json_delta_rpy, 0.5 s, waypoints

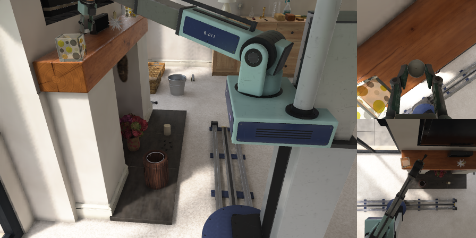R 844 -462 1149, 31 -21 -93, -56 -83 0, 36. Base. Camera 242 876 1395, 9 -87 -49, -100 -10 -1

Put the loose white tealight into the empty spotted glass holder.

{"arm": {"position": {"x": 3.4, "y": 145.2, "z": 52.1}, "rotation": {"roll": 6.5, "pitch": 9.4, "yaw": 0.0}, "grip": 0.35}}
